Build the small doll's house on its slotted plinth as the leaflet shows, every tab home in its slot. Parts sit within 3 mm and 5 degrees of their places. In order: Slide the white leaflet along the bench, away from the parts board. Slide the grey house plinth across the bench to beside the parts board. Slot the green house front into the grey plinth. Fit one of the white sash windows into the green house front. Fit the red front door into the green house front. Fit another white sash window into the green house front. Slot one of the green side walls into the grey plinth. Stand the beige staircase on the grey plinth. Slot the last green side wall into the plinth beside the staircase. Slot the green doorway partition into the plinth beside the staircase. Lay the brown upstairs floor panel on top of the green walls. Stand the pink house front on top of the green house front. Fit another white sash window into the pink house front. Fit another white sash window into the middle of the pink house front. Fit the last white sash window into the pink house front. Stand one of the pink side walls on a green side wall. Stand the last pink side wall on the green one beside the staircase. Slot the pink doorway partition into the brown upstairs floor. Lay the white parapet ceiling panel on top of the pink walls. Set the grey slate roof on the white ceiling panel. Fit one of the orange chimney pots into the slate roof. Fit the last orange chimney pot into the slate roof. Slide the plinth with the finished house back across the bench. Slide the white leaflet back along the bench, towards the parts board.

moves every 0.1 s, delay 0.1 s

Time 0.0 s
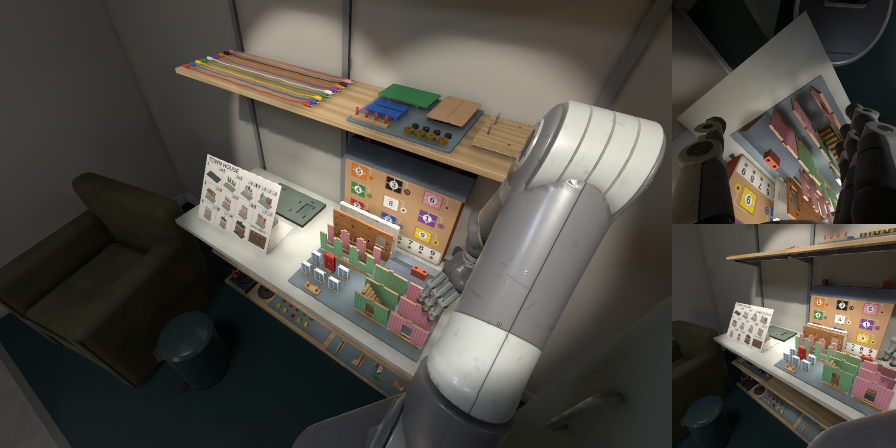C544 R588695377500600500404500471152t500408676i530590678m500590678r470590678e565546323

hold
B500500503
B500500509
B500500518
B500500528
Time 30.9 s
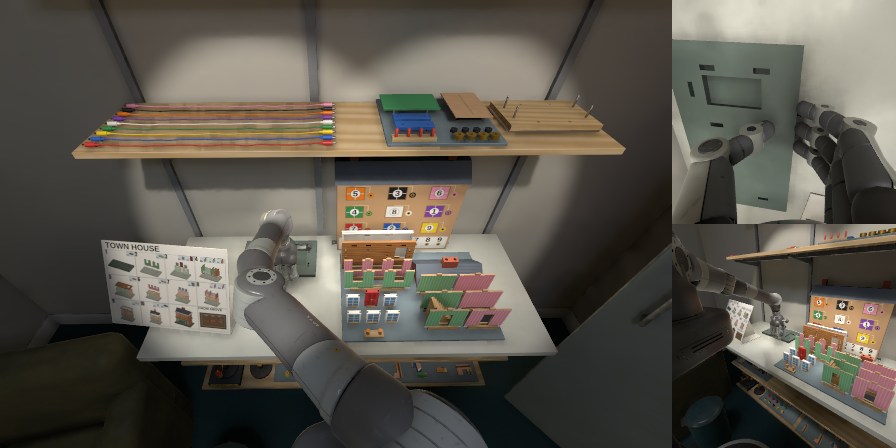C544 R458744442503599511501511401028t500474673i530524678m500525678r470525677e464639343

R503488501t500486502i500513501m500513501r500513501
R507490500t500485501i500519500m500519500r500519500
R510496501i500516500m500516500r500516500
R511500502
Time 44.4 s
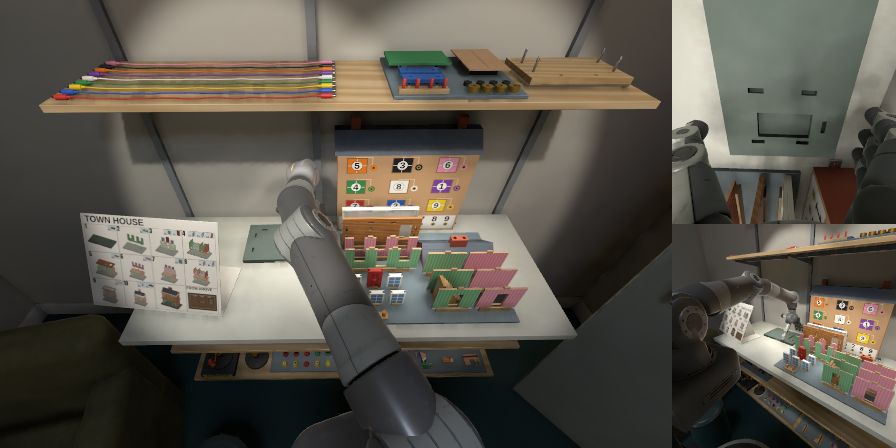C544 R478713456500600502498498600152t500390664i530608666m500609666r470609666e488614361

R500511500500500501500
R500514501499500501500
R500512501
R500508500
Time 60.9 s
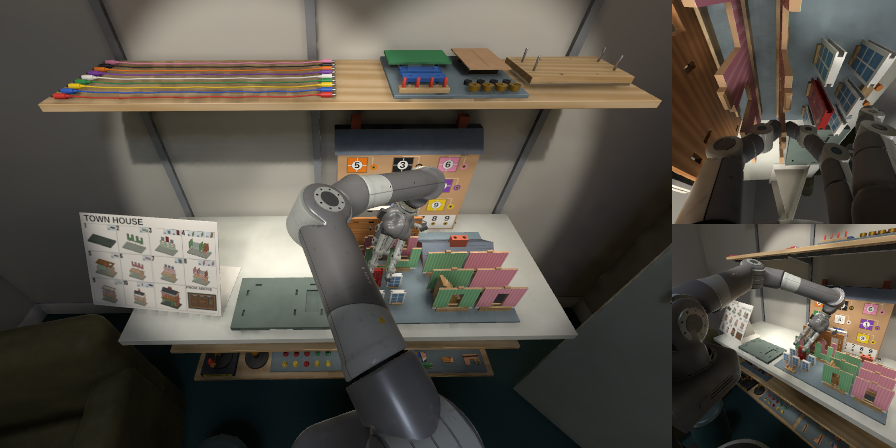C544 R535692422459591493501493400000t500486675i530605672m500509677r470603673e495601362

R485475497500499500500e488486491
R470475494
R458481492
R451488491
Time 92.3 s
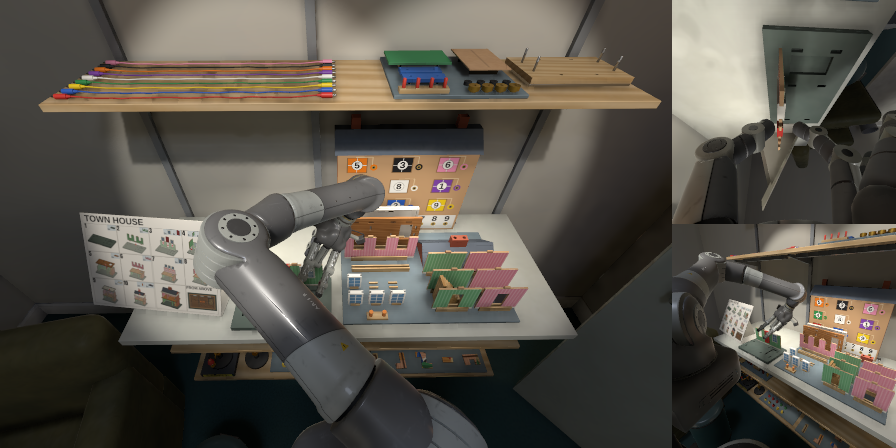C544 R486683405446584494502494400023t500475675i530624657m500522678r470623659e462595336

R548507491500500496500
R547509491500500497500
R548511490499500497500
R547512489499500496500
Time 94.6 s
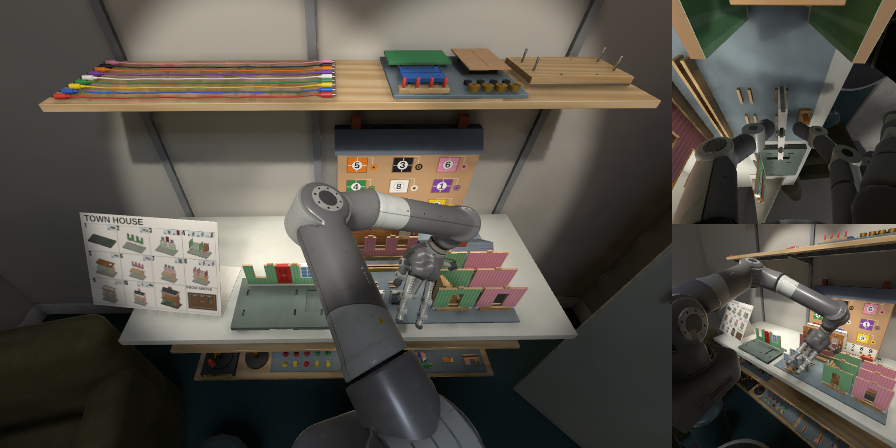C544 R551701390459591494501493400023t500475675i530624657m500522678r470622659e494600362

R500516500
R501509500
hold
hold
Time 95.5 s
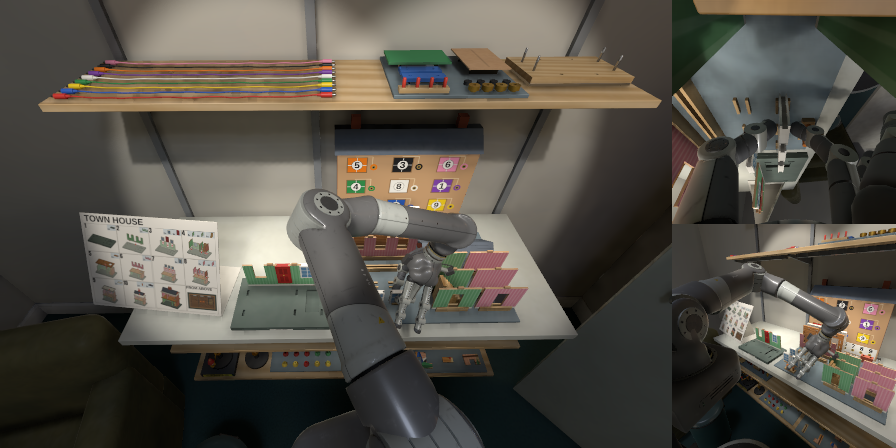C544 R551707390459591493501493400016t500478675i530624657m500518678r470621660e494605363

Rt500504500m500495500
Rt500504501m500495500
Rt500499501m500499500
Rt500503498i500498502m500492496r500502498
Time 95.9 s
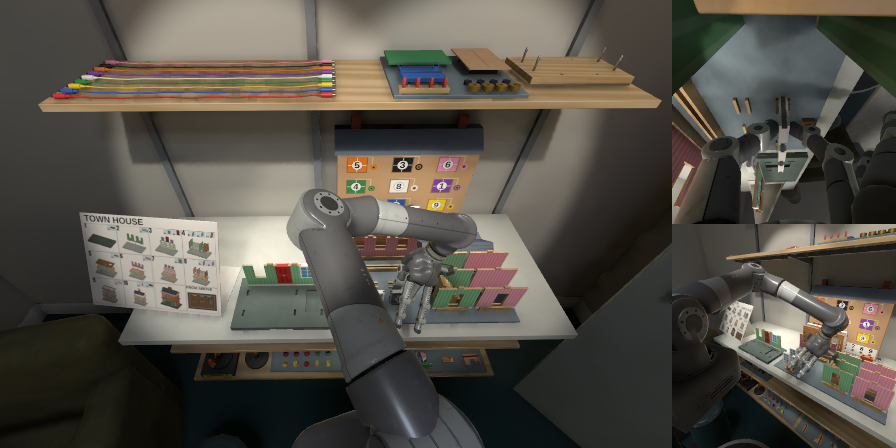C544 R551707391459591493501493400009t500482676i530624657m500514679r470621660e494605363

Rt500509495i500493506m500484492r500498501
Rt500514494m500479490r500494505
Ri500492506m500481491r500493506
Ri500492506r500494504
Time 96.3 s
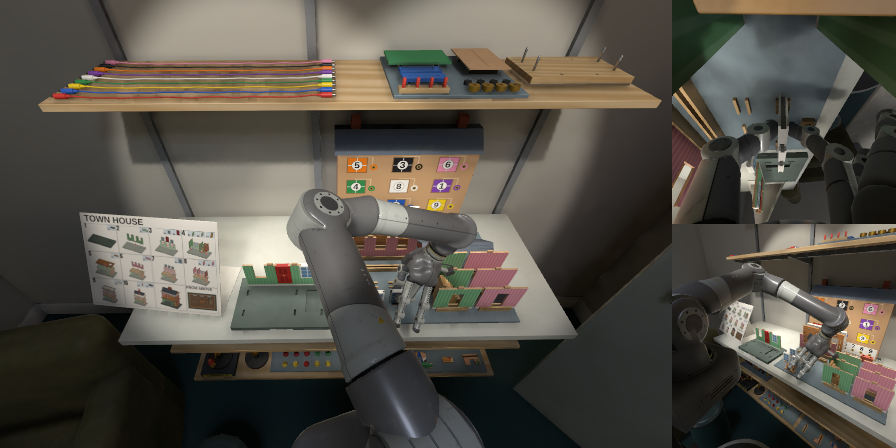C544 R551707390459591493501493400006t500482675i530618663m500512677r470615666e494605363

Ri500492506r500495504
Rt500512495i500492505r500495503
R500499500i500492505r500494504
R500496500i500492505
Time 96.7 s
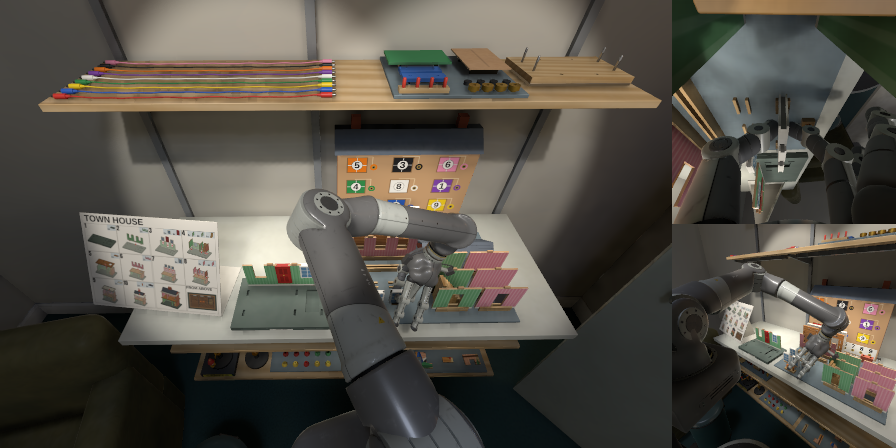C544 R551707390459591493501493400006t500482675i530609669m500512677r470609670e494605363

R499491498i500492505r500495503
R494482490499500500500i500492504r500498501
R488473481498499501500
R478469480498499501500r500498501
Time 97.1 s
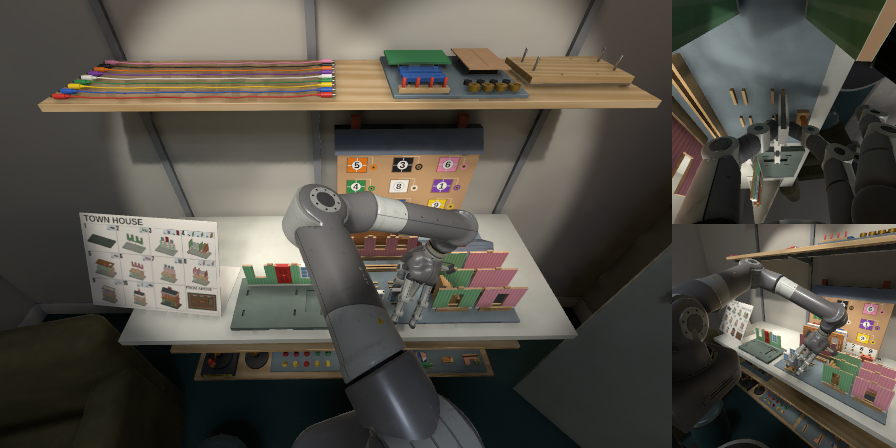C544 R549701387459591493501493400006t500482675i530599675m500512677r470603673e493601361

R469470483498500501500i500496501e474476478
R460476488498500502500e471481476
R455481493e470485474
R453485497499499502500m500481492r500498501e469489473
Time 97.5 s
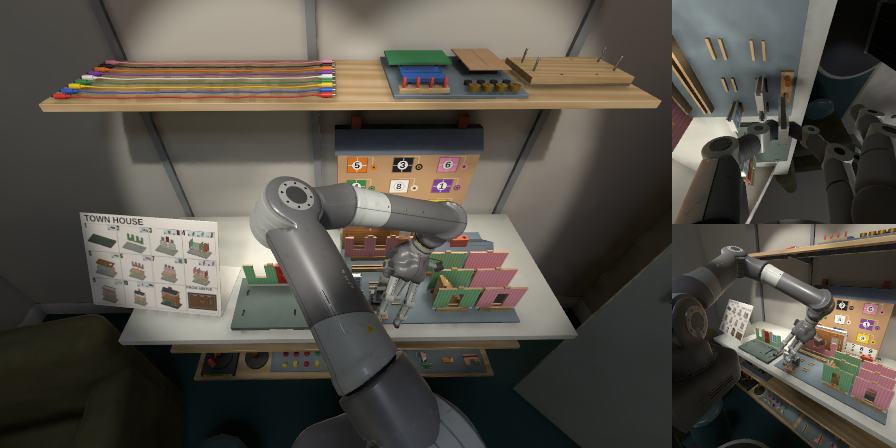C544 R534689381458590491502491400006t500482675i530594676m500512677r470602673e482590352

R452488499499500502500
R451491500498500502500
R451491502499500503500
R451492503
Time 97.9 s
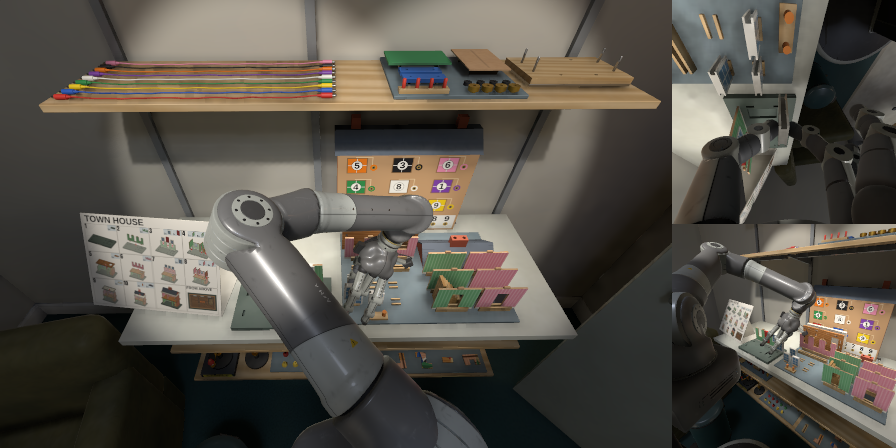C544 R512684381456589489502489401006t500482675i530594676m500512677r470601674e467587339

R451492503499500502500
R451493504499500502500
R452493505500500502500e480507475
R452493507500501503500e481510477
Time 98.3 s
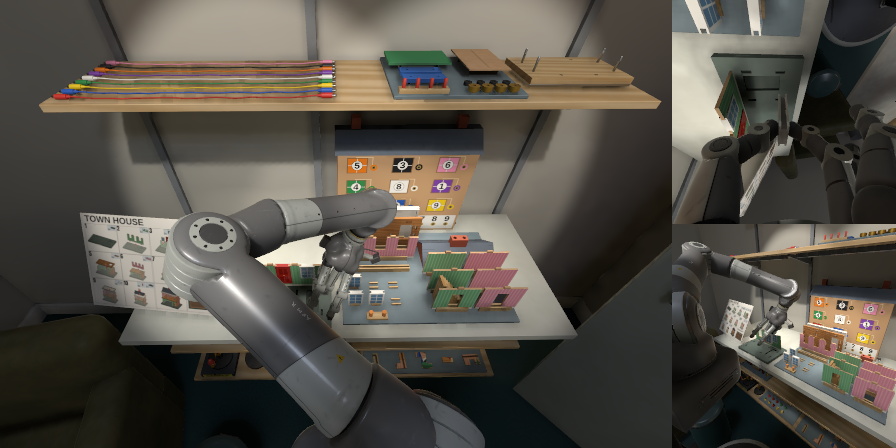C544 R490681382454588489502488401006t500482675i530594676m500512677r470601674e457587326

R452494509
R452494512500500502500
R454495515501500502500
R456495520
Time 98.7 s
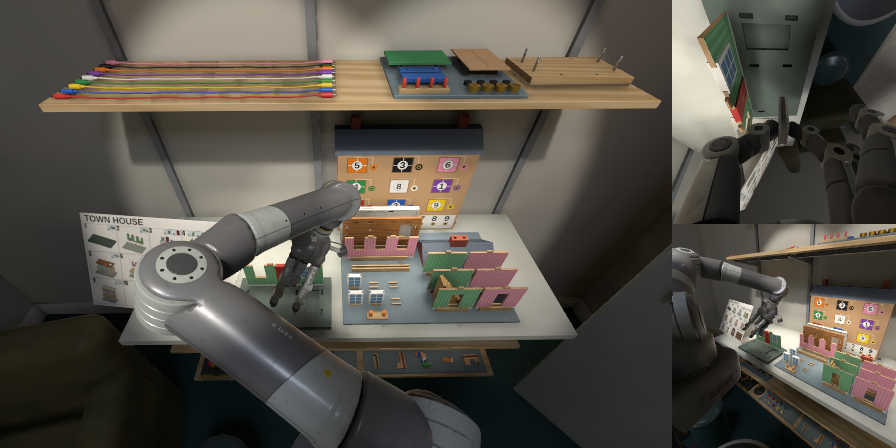C544 R466677388451587489502488401006t500482675i530594676m500512677r470600674e448593315

R458496525502500502500
R463498529502500503500
R469499531502500502500
R477499526
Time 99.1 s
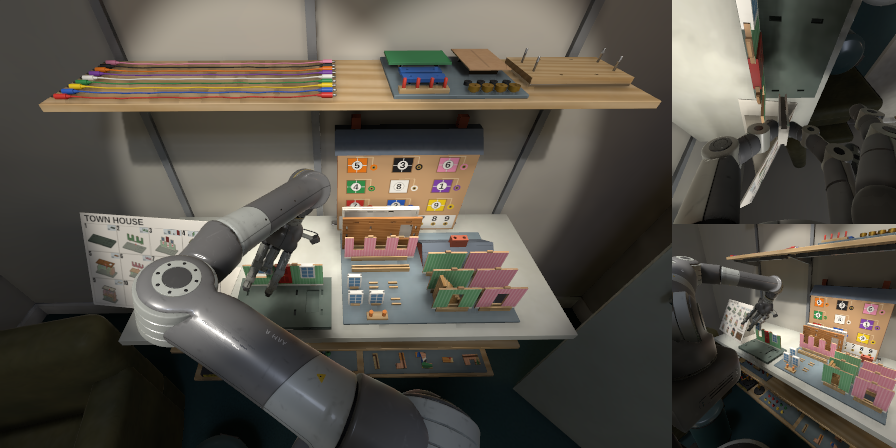C544 R449676400450586490502490401006t500482675i530594676m500512677r470600674e447599317

R485499519502501501500e500514507
R494499510
R500500503501500501500
hold
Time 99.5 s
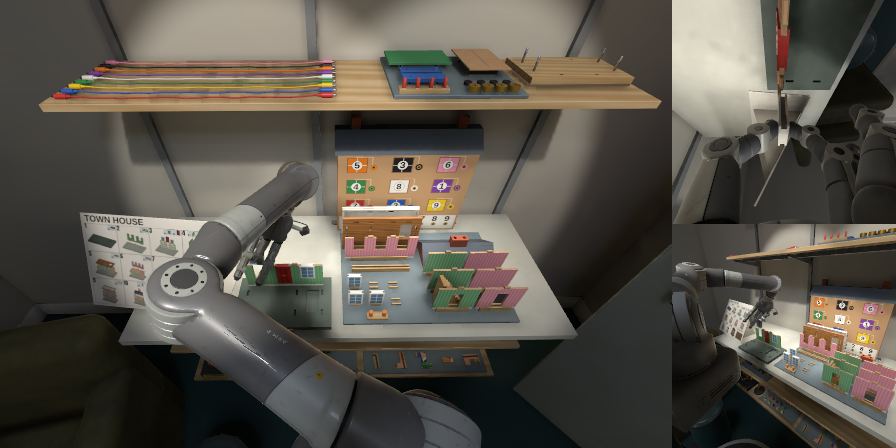C544 R444676405449586492502491400006t500482675i530594676m500512677r470600674e447603319

hold
hold
hold
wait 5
R500503500502500500500
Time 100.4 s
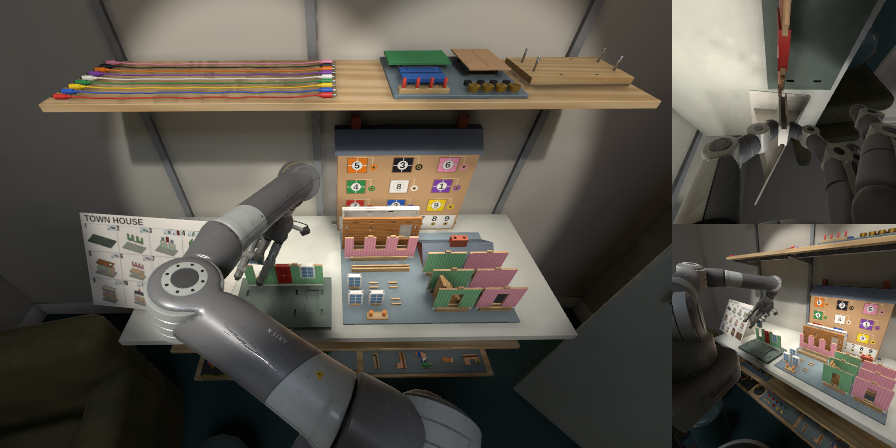C544 R445676406449585492502492400006t500482675i530594676m500512677r470600674e447603319

R500506500503500500500
R501507499
R501507500
R501504500
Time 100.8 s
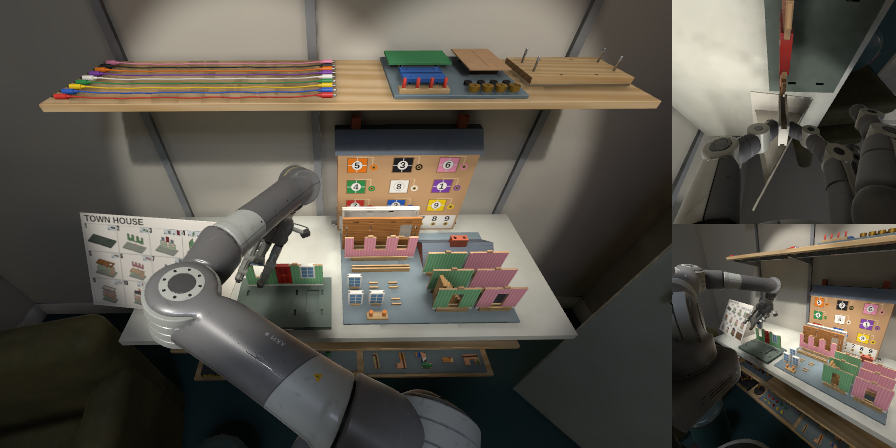C544 R445679406449586494502494400006t500482675i530594676m500512677r470600674e446605318

R501501500
R502500500
R502500500500500499500
R500500500500500497500
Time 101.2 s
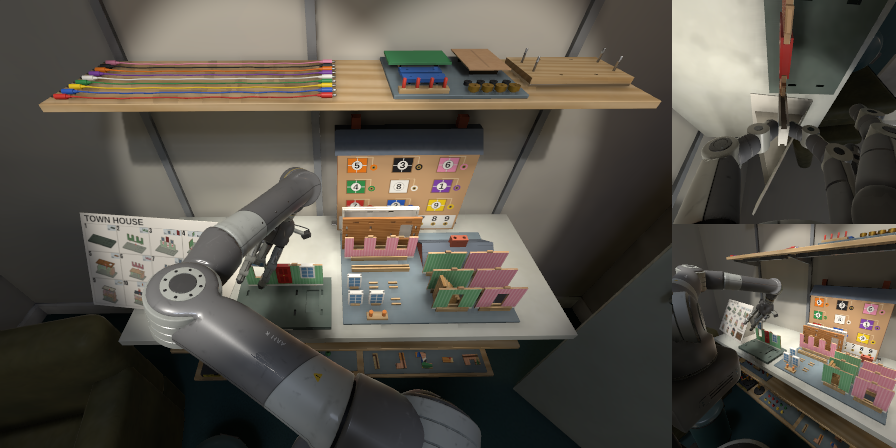C544 R445679406449586494502494400006t500482675i530594676m500512677r470600674e446605318

R498500500500499495500
R497500500500499495500
R497501500500500495500
R497502499500500495500
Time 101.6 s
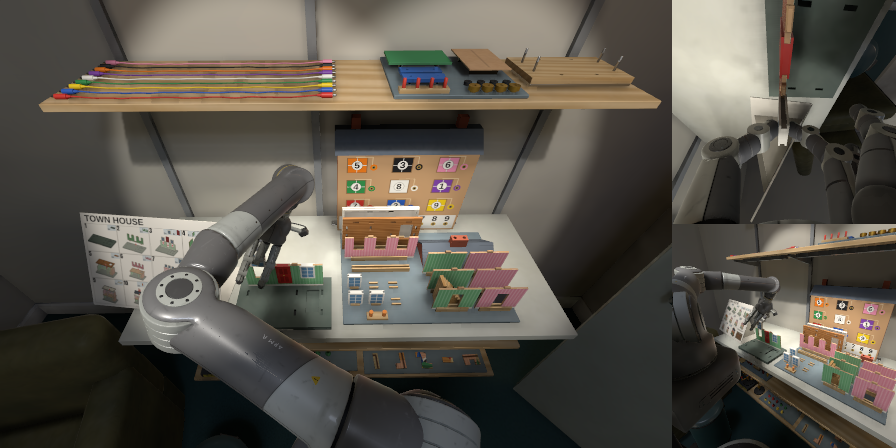C544 R444679406455589494503494400006t500482675i530594676m500512677r470600674e445606317

R498503499
R499503500501500498500
R499503501501500498500
R499502500
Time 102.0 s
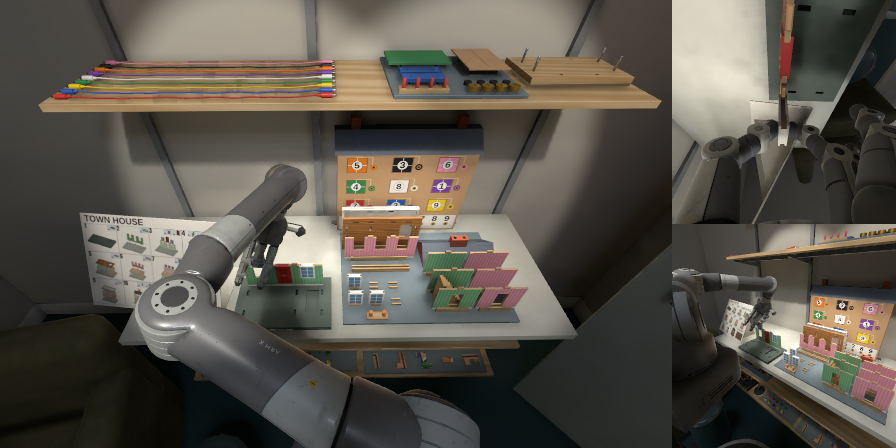C544 R444681406459591494502495400006t500482675i530594676m500512677r470600674e444609315

hold
hold
R500510500
R500521500
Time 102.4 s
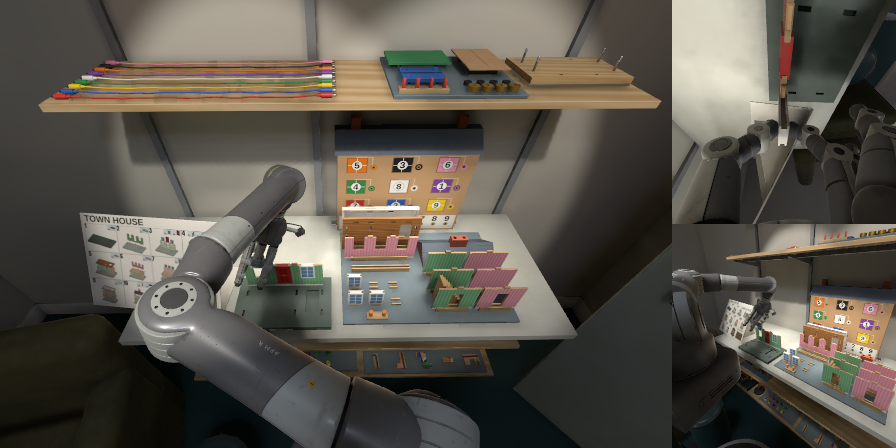C544 R443683406460591494502495400006t500482675i530594676m500512677r470600674e443610316

R500526500e498519500
R500524500e499519502
R500518500e499515500
R500511500500501500500
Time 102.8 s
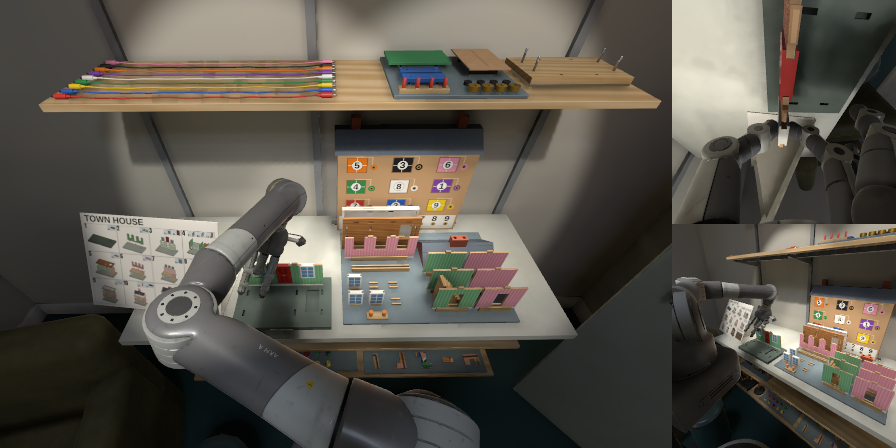C544 R443692406460591494503495400006t500482675i530594676m500512677r470600674e443616316

hold
hold
R500501500
Rt500513494m500482492r500498500
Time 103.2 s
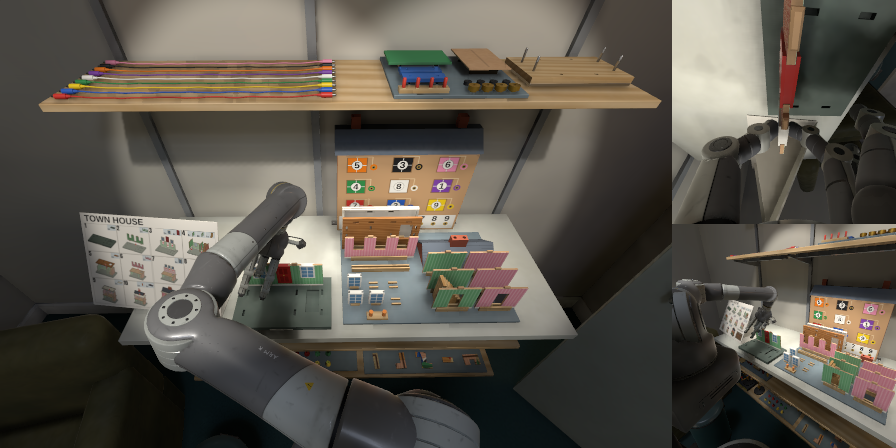C544 R443694406460591494502495400006t500482675i530594676m500512677r470600674e443619316

Rt500512495m500483493
Rt500506498m500492497r500501500
R500500500t500499500m500499500
Rt500498500m500501500
Rt500497500m500502500
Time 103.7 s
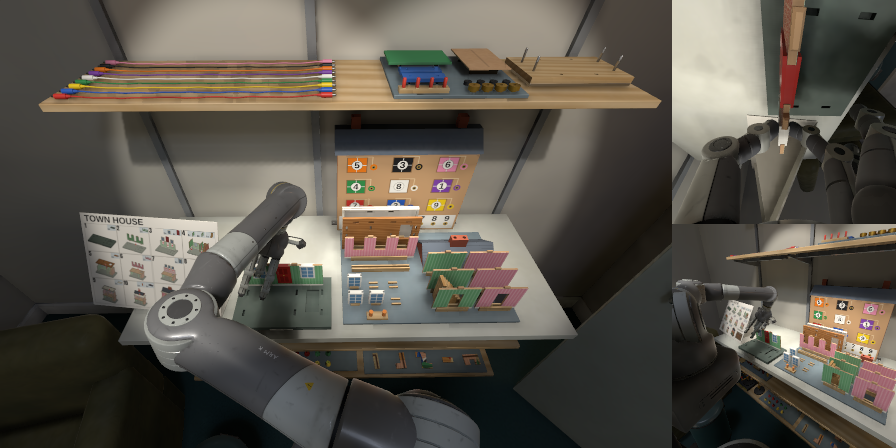C544 R443694406460591494502495400007t500482675i530594676m500513678r470601674e443618316

Rt500496500m500503500
Rt500494500i500510495m500508500r500508495
Ri500516491r500515490
Rt500498500i500522488r500516489
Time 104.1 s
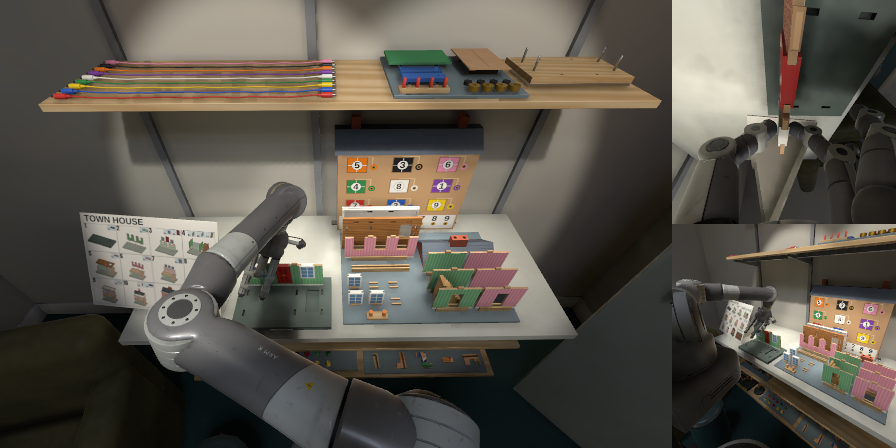C544 R443694406460591494502494400018t500477675i530599674m500518678r470604672e443619316

Ri500516490r500515488
Rt500500501i500512491r500511491
Ri500507494
Ri500510491
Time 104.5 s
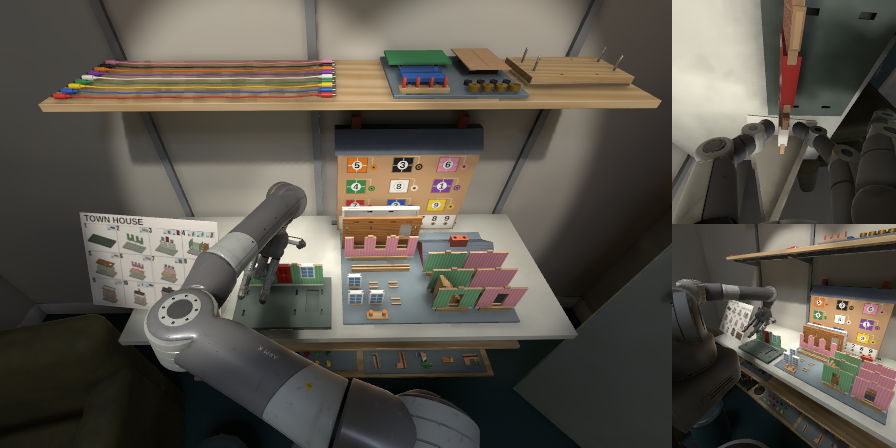C544 R443694406460591494502494400023t500475675i530616664m500522678r470620661e443619316

R501496500i500509492r500502498
R501491500i500505496r500501499
R500486500i500504496
R500483500t500501500i500502498
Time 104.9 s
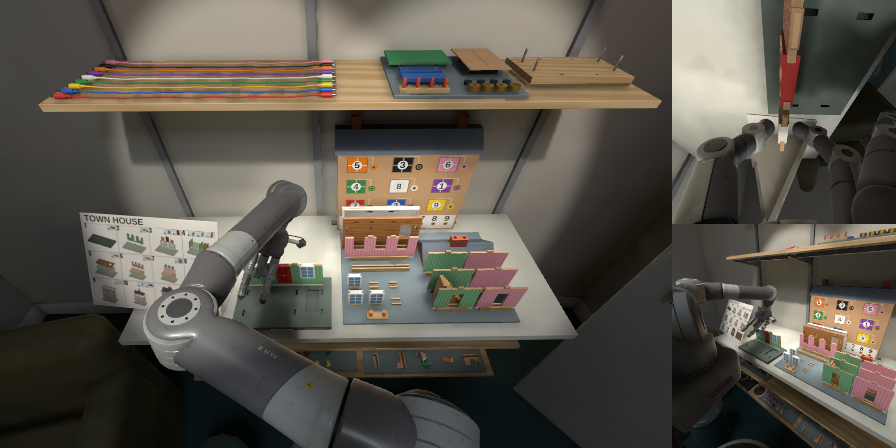C544 R444692406460591494502495400023t500475676i530622659m500522678r470624657e443617316

R510482501500499498500t500502499m500498499
R526483502500499496500t500507498i500496503m500490497r500496504
R540486502499500496500t500503499i500499500m500497499r500500501
R547490502499500496500t500507498i500496504m500491497r500495504e509488514
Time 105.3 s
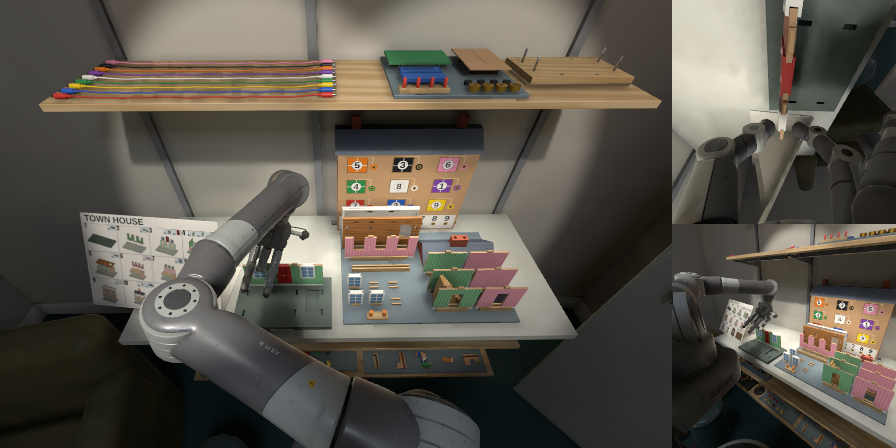C544 R451684406463593494502495400015t500478675i530622659m500517676r470623658e445608318

R549494501500500495500t500499501i500503498m500503502r500502498
R549497500500500495500t500503499i500499501m500496499r500501499
R550498499499500495500t500497501i500502498m500505502r500505496
R551499499499500495500t500498501r500505496
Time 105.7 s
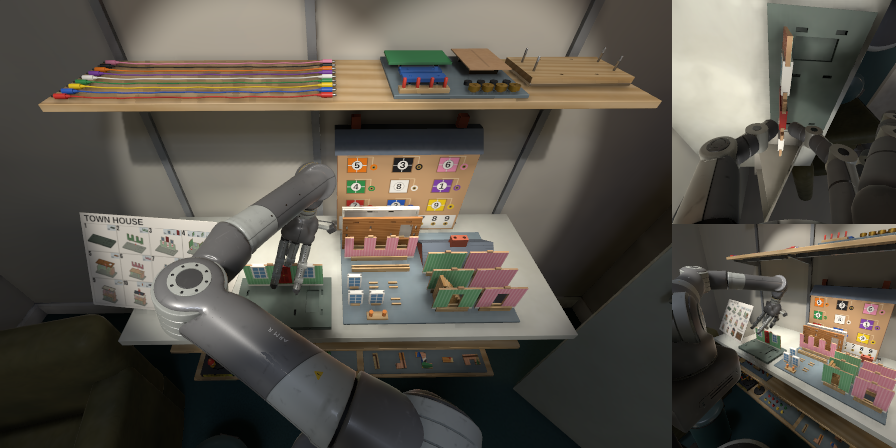C544 R470681406468595494502494400012t500480675i530623658m500516677r470620661e448605323

R550500498499500496500m500505502
R550501498500500496500e513497518
R550501499500500495500r500502498e513500518
R550501498499500495500e515499519
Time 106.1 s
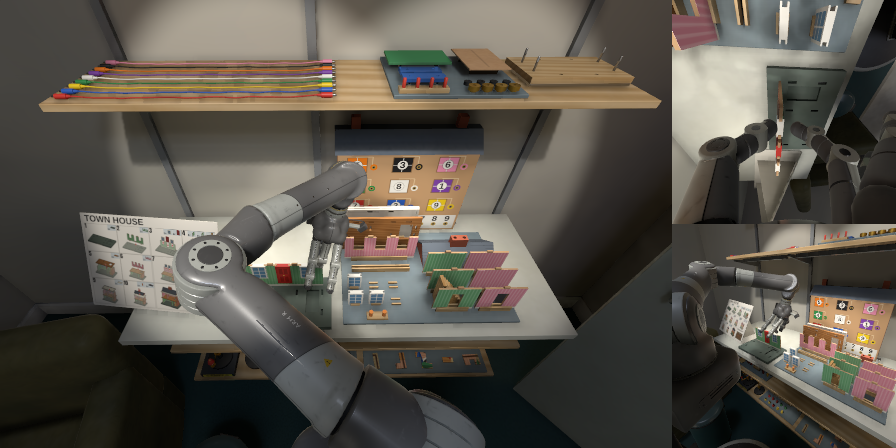C544 R496682405475597493502494400017t500479676i530624657m500519678r470623659e456602332

R550501498500500496500
R550502498500500496500
R550502498500500496500
R550501498500500495500
